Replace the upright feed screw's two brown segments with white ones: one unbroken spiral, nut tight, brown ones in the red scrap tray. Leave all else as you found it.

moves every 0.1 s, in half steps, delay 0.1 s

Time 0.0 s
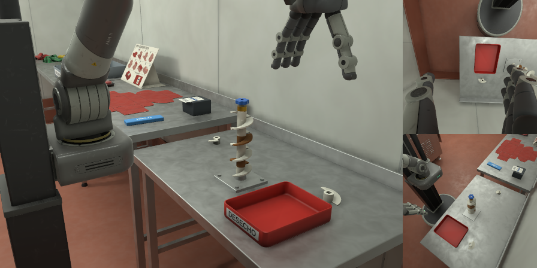C519 R557532452500600500449500586153t500408676i530590678m500590678r470590678e462480435

hold
Ri500503499r500503499
Ri500513494r500513494
Ri500520490r500520490
Ri500528482r500528482
Ri500522485r500522485
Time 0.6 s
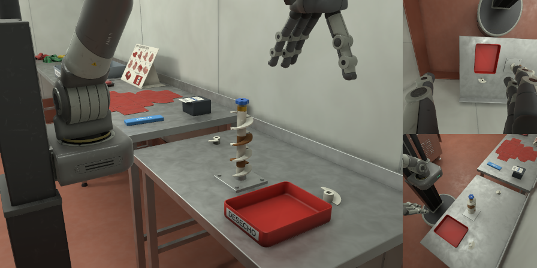C519 R557532452500600500449500586153t500408676i530605672m500590678r470605672e462480435

Ri500515489r500515489
Ri500508494r500508494
hold
Rt500501500m500499500
R499502506500502500500t500509500m500491500
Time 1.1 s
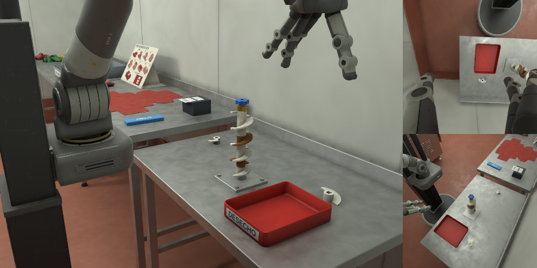C519 R557532452500600500449500586153t500407676i530624657m500590678r470624657e462480435

R495504515500506500500t500512500m500488500
R490510533500514500500t500511500m500489500
R484514552500524500500t500509499m500490499
R481520568500530500500t500508499m500489499
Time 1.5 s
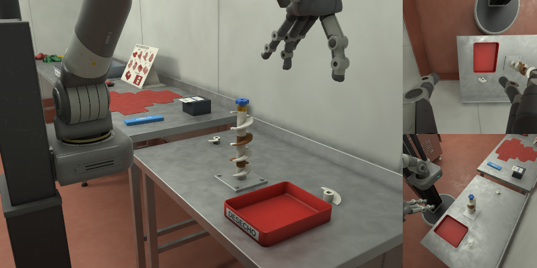C519 R556533457500600500457500590135t500419676i530625657m500577679r470625657e461479436

R480522578500534500500t500507500m500489500e492492509
R477524581500536500500t500507500m500488500
R477526581500536500500t500507500m500488500
R477524583502534500500t500508500m500488500
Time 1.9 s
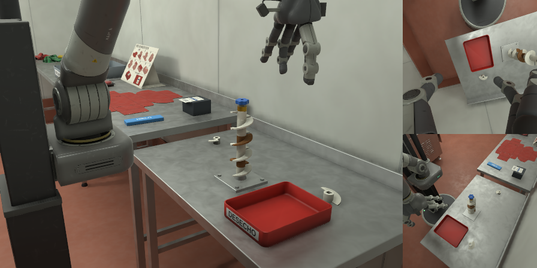C519 R551539474500600499482501598113t500427676i530625657m500564678r470625657e459477439

R477524583502534498500t500508500m500488500e501494516
R477524579502536498500t500508500m500488500e505494517
R477524579502536500500t500509500m500488500e508494522
R478524583502536500500t500509500m500488500e512494525
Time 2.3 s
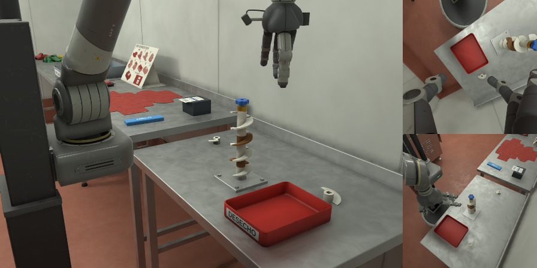C519 R546544493500600500510500600091t500436676i530625657m500549678r470625657e460475444

R478524583500536500500t500510500m500495500e511496527
R477524581500536500500t500510500m500495500
R477524581502536498500t500510500m500496500
R477524581502536498500t500511500
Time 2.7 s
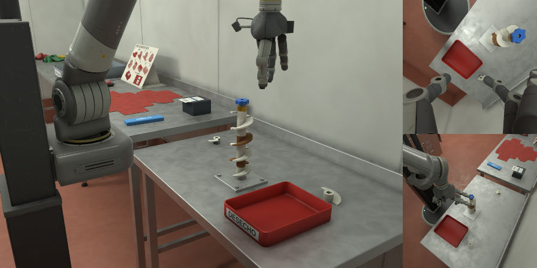C519 R541550511500600499538501593072t500446676i530625657m500541678r470625657e463473451

R477524579502536500500t500511500
R477526581502536500500t500503499i500499501m500494499r500499501e522504533
R479524582500536498500t500511498i500496503m500480495r500496503e524506533
R477524581500536498500t500502500i500499500m500499500r500499500
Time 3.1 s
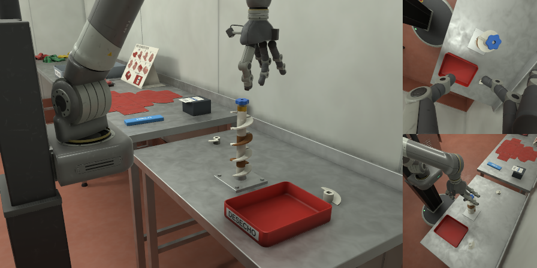C519 R536556529500600499562501578057t500455676i530625657m500536678r470625657e467473459

R477524581502534500500t500511498i500498502m500490498r500498502
R480522578502532500500t500501500i500503498m500511502r500503498
R481520568502530498500
R484516552502524498500t500498501i500501499r500501499
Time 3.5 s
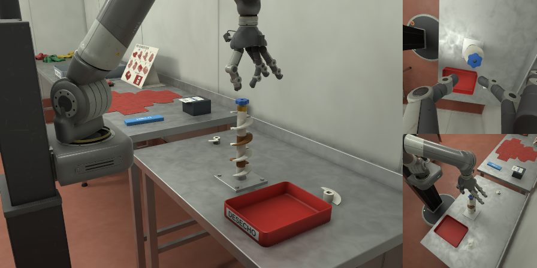C519 R531561547500600499580501559045t500462675i530624658m500531677r470624658e472475469

R490510535502516500500
R497506518502534500500e504502509
R499502504500572500500i500502498r500502498e492494509
R500498500500594498500
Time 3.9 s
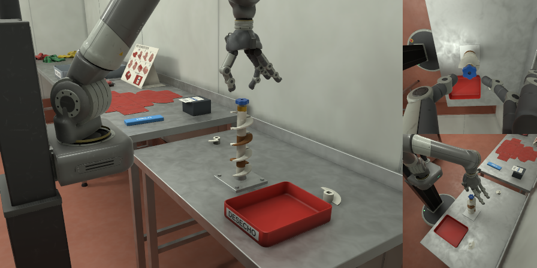C519 R529563554500600500593501536054t500460676i530623659m500537678r470623659e474475474

R500498502500600498500
R500500500500600500500i500503497r500503497e481488513
R500500500502600500500
R500498498500598500500
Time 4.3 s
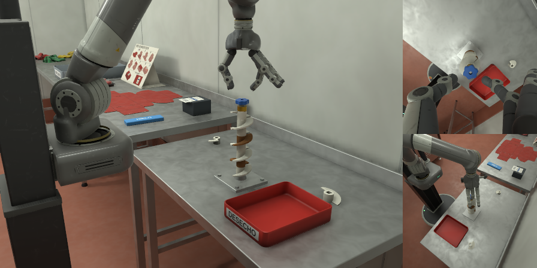C519 R529563554500600500592500460054t500460676i530623659m500537678r470623659e470473478

R498498500500598500500e483490515
R500500502500600498500
R500502498500600500500
R500500500500600500500e487494514
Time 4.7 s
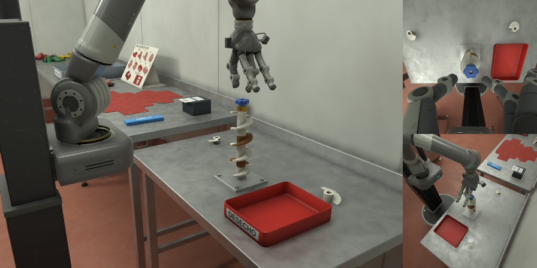C519 R529563554500600500537500407054t500460676i530622659m500537678r470622659e466470482

R500498500500600500500
R500500500500598500500
R500500500500598500500e487494514
R500500500500600500500
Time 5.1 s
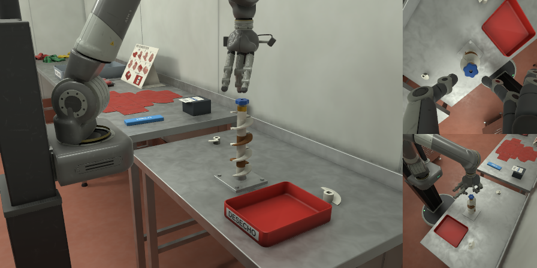C519 R529563554500600500462500408054t500460676i530622659m500537678r470622659e462469485

R500500498500600500500
R500498500498572500500e493498507
R500498502498530500500
R502502498500506500500
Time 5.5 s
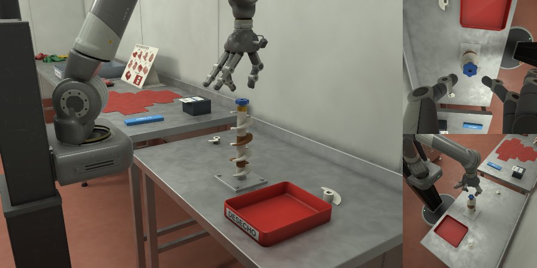C519 R529563554500600500415500447054t500460676i530622659m500537678r470622659e460468488

hold
hold
R500506500
R500518498500498500500
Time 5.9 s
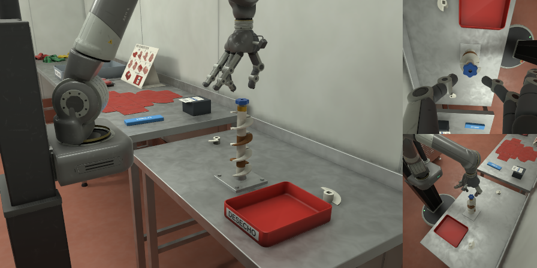C519 R529563554500600500415500448054t500460676i530622659m500537678r470622659e460468488

R499534496
R499550494500498500500
R501548496
R500536498e504502511
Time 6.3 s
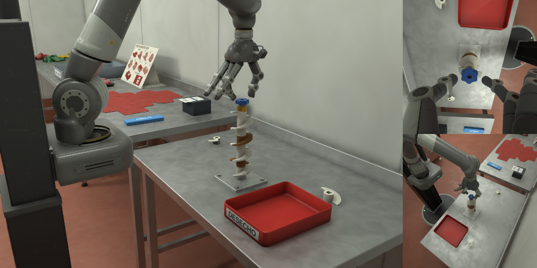C519 R529572553500600500416500447054t500460676i530622659m500537678r470622659e462469488

R500520500e498500512
hold
hold
Rt500501500i500502498r500502498
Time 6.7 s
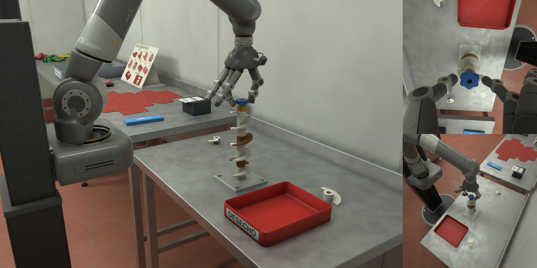C519 R529576553500600500416500446054t500460676i530622659m500537678r470622659e463469489

Rt500509500m500492500
Rt500512500m500489500
Rt500512500i500503497m500489500r500503497
Rm500489500
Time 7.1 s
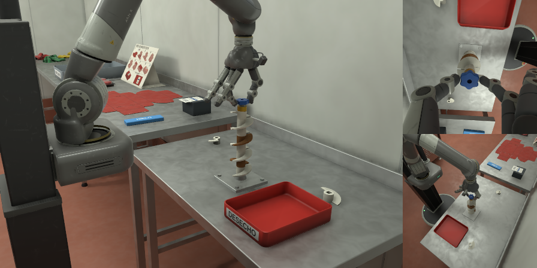C519 R529576553500600500416500446040t500467676i530621660m500530678r470621660e463469489

Rt500506498i500502498m500492498r500503498
Rt500516494i500499500m500476491r500499500
Rt500526489i500496503m500463482r500495504
Rt500528489i500494505m500461482r500492506
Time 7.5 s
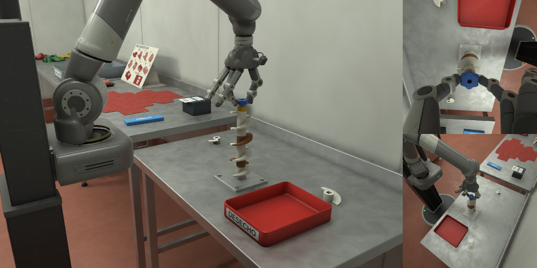C519 R529576553500600500416500446037t500468676i530618663m500528678r470621660e463469489

R498500500500494500500t500529489i500495504m500460482r500492506
R498500500500484500500i500496503r500492506
R498500500500468500500i500496502r500492505
R500498500500450500500i500497502r500492505
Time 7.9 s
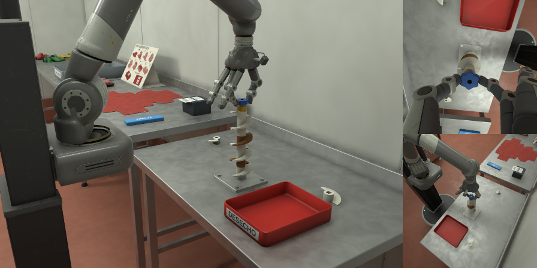C519 R529576553500600500421500439036t500469676i530611668m500528677r470612667e463469489

R500498500500428500500i500498501r500492505
R498500500500410500500i500495503r500492505e511504484
R498500500500402500500i500496503r500492504
R498498500500400500500i500495503
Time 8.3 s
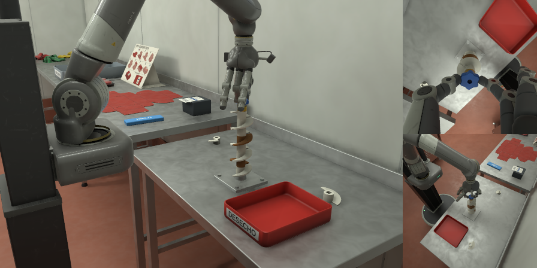C519 R529576553500600500469500405036t500469676i530606671m500528677r470602673e465470487

R498498500500398500500e514508478
R498500500500398500500i500501499r500496502
R498500498502398500500i500500499
R498498498500398500500i500499500e516508479
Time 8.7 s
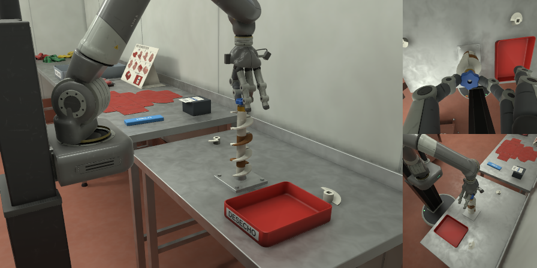C519 R529576553500600500545500411036t500469676i530604673m500528677r470597676e468472483

R498498498500398500500i500496502
R498500498500400502500i500494503m500460481
R498500498500400500500e520514479
R498500498500398500500
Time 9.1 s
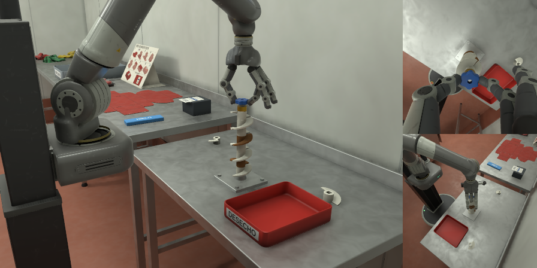C519 R529576553500600500595500469036t500469676i530599675m500528678r470595677e472474479

R498498498500398502500i500497501
R500498498500400502500e522516480
R500500498500400500500
R500500498500398500500e520516479
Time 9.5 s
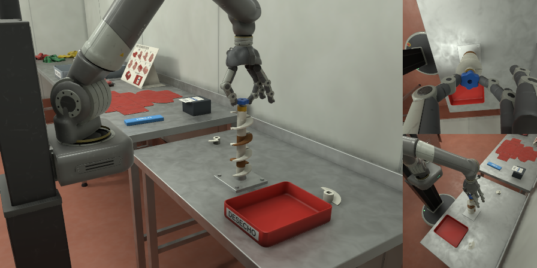C519 R529575553500600500589500546036t500469676i530595676m500528678r470595677e476477475

R500498498500398500500
R500500498500398500500e520518481
R500500498498400500500
R500498498498402500500
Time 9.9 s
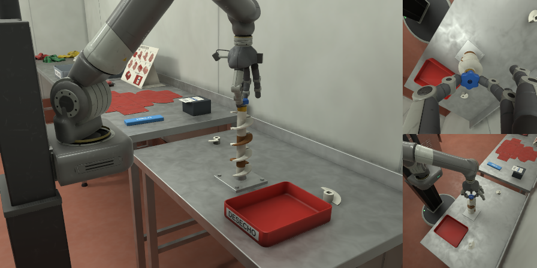C519 R529575553500600500529500596036t500470676i530595676m500528678r470595677e480481470

R500498498500404500500e519518485
R500500498500404500500
R502500498500404500500
R500498500498404500500e516518491
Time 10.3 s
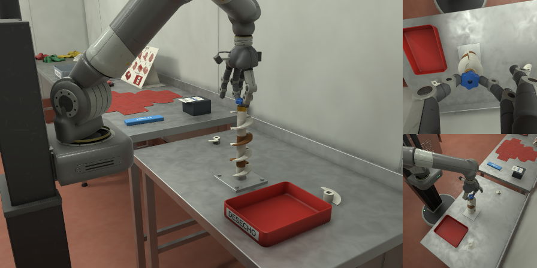C519 R529575553500600501456500590036t500470676i530595676m500528678r470595677e484484467

R500498500498404500500
R500500500500404500500
R500500500500404500500e514514492
R500498500498402500500
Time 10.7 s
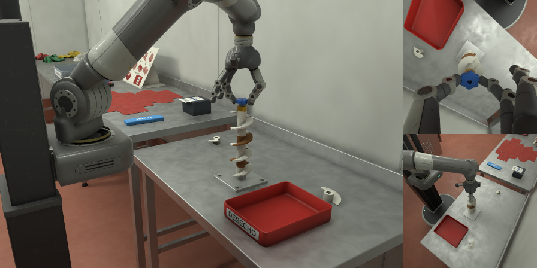C519 R529575553500600500407500536036t500470676i530595676m500528678r470595677e487488465

R500498500498412500500
R500500500500450500500
R500500500500486500500
R498498500500498500500
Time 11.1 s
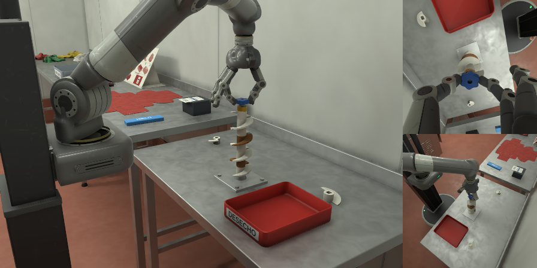C519 R529575553500600500401500486036t500470676i530595676m500528678r470595677e489490464

hold
hold
R500500500500504500500t500520493i500499500m500470488e503504496
R500500500500510500500t500506499i500499500m500491498e503504496
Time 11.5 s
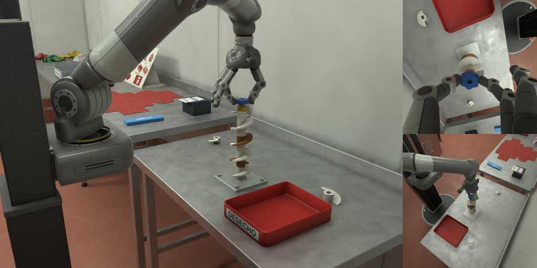C519 R529575553500600500401500486036t500470676i530595676m500528678r470595677e489490464

R500498500500518500500t500499500i500501500m500501500e498500500
R498500500500526498500t500498500i500501500m500502500
R498500500500542498500t500497500m500502500
R500500500500560500500t500496500i500501499m500503500r500502499
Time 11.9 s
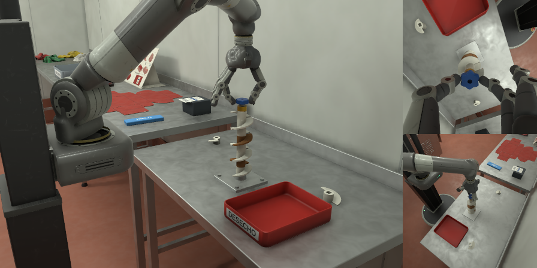C519 R529575553500600500400500503041t500467676i530596676m500531678r470595677e489490464

R500500500500580502500t500493500i500515492m500506500r500516491e466460528
R500500500500596500500t500495500i500517491r500517491e435432555
R498498502500602500500i500516490r500517490e423428567
R500498500500602500500i500515489r500516489e439450556
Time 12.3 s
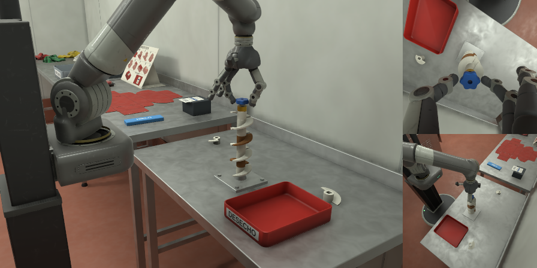C519 R529576553500600500423500563052t500462676i530609669m500536678r470609669e481481471

R504498499500602498500i500513490r500512490
R502500498500602500500i500510492r500509492
R498498500500600500500r500504496
R498498500500600500500i500501499r500503497
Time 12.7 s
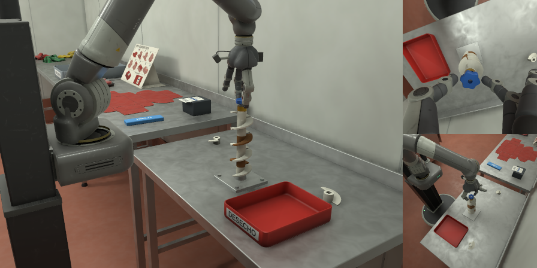C519 R529575553500600500492500600053t500461676i530623658m500537678r470619662e471473480

R498500500500600500500i500504497r500503497
R500500500500600500500e487494514
R500500500500600500500i500502498r500503497
R500500498500602500500r500504497
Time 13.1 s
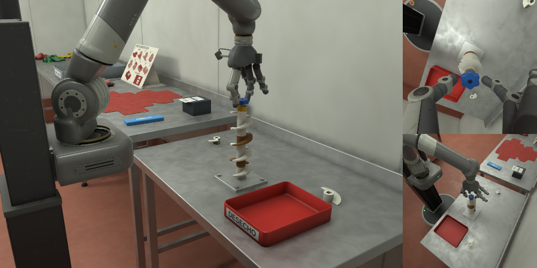C519 R529575553500600500565500576053t500461676i530625657m500537678r470617664e467471484

R500500500500602498500
R500500500500600500500
R500500500500600500500r500505496e492496511
R500500500500600500500r500505496
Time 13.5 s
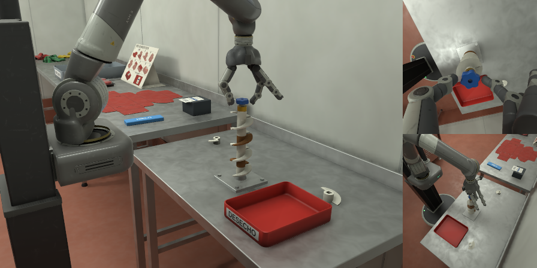C519 R529575553500600500600500508053t500461676i530624657m500537678r470620661e464470488

R500500500500600500500r500504496
R500500502500602500500
R500500500500602500500r500503497
R500500500500600500500
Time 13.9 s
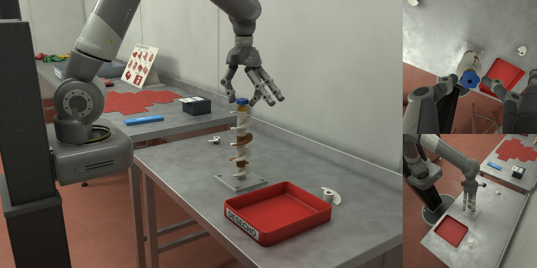C519 R529575553500600500575500434053t500461676i530624657m500537678r470621660e462469491

R500498500500600498500
R500500500500600500500e493498507
R500500500500600500500
R500500498500600500500
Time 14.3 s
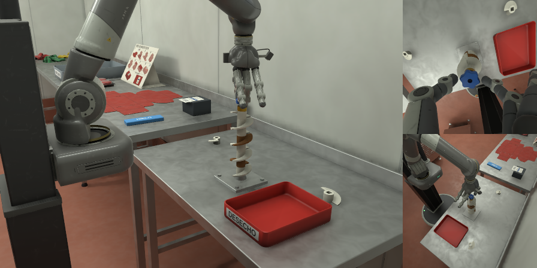C519 R529575553500600500507500400053t500461676i530624657m500537678r470623659e459468494

R498500500500594500500
R500500500498562500500
R502500500498524500500
hold
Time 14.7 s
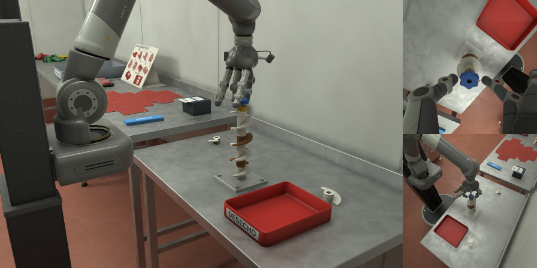C519 R529575553500600500451500413053t500461676i530624657m500537678r470623659e457468496

hold
R500500500500494500500t500503500m500498500r500502498
R500500500500490500500t500511500m500489500
R500500500500482500500t500512500m500488500
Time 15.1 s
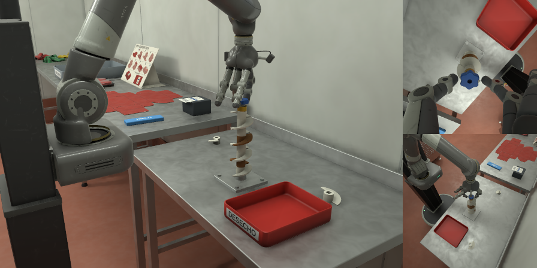C519 R529575553500600500453500412051t500462676i530624657m500536678r470622659e457468497

R498498500500474500500t500512500m500488500
R498500500500458500500t500504498m500494498
R500500498500442500500t500514495i500494505m500479492r500499500
R500500498500422500500t500524490i500493506m500464484r500496503e511502486
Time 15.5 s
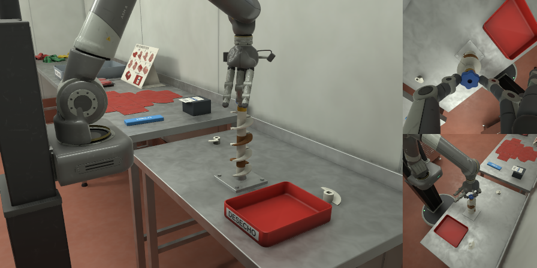C519 R529575553500600500478500402038t500468677i530624657m500529679r470622660e458468496

R500498500500408500500t500528489i500493506m500461482r500493506
R500498500500402500500t500529489i500492506m500460481r500494504
R500498500500402500500i500492506r500495503
R498498498500402502500t500528489i500492506r500496503
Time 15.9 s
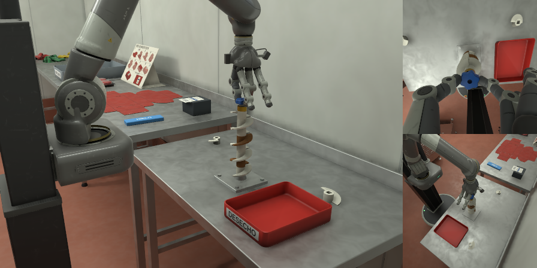C519 R529575553500600500547499412035t500470676i530615665m500528678r470612667e460468493

R500498498500400502500i500492505r500492505
R500498498502400500500i500492505e512504480
R498498498502402500500i500493504r500497502
R498498498500402500500i500493504r500497501
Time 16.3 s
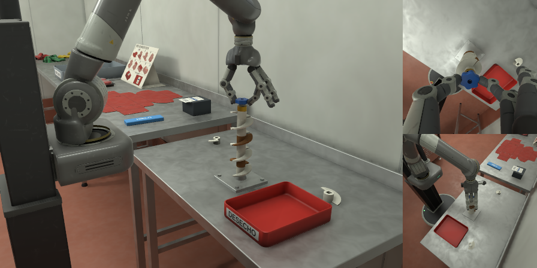C519 R529575553500600500595500470035t500470676i530606671m500528678r470604672e462469490

R500498498500402500500
R500498498500402502500i500495502r500498501
R500498498500400502500r500496502e518506481
R500498498500400500500i500497501r500495502
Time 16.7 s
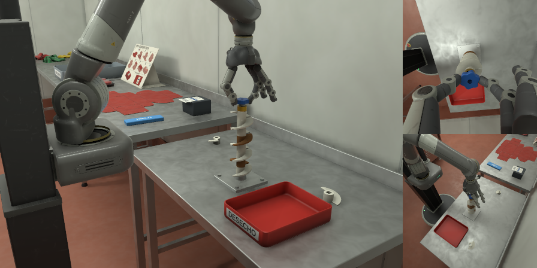C519 R529575553500600500589500545035t500470675i530599675m500528678r470603673e464470487

R500498498500402500500i500496502r500496502
R500498498500402500500r500496501
R500498498500400500500r500496501e518510479
R500498498498402500500
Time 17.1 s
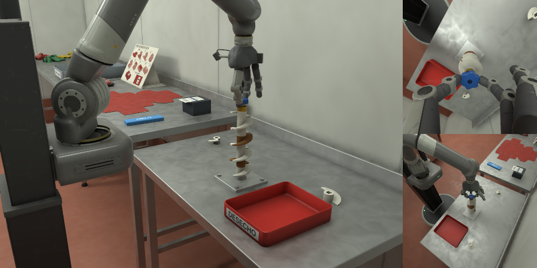C519 R529575553500600501532499595035t500470675i530595676m500528678r470597675e467471483

R500498498498402500500
R500498500500402500500
R500498498500402500500e520514479
R500498498498400500500
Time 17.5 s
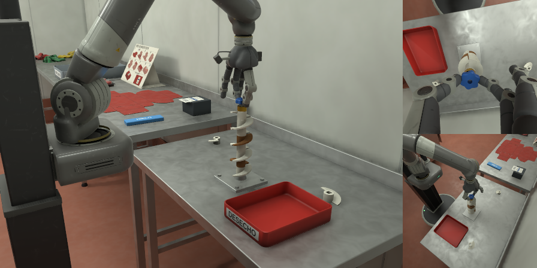C519 R529575553500600501458500591035t500470675i530594677m500528678r470594676e471473479

R500498500498402500500
R500498500500402500500
R500498498500400500500e522516480
R500498500498402500500
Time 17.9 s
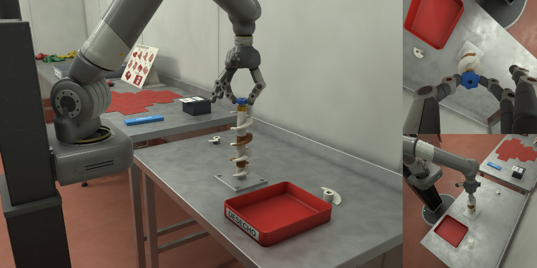C519 R529575553500600501407500535035t500470675i530594677m500528678r470594676e476477475

R500498500498436500500
R498498500500476500500
hold
hold
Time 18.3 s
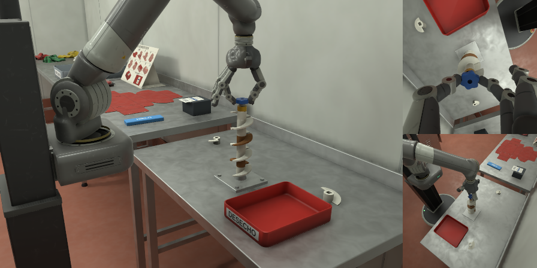C519 R529575553500600500400500497035t500470675i530594677m500528678r470594676e479479472

R500498498500506498500t500517495m500474491
R500498498500510498500t500503499m500495499
R500498498500516500500t500499500m500501500
R500498500500526500500t500498500m500502500
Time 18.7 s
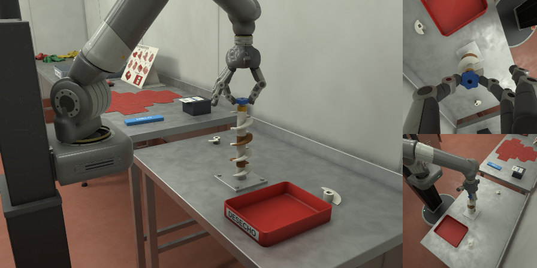C519 R529575553500600500400500502037t500469676i530594677m500529678r470594676e478479472

R500498500500544500500t500497500m500503500
R498500500500560500500t500494500i500506497m500505500r500506498
R498500500500578500500t500492500i500517491m500506500r500518491e488490512
R500500500500592500500t500495500i500517491r500518490
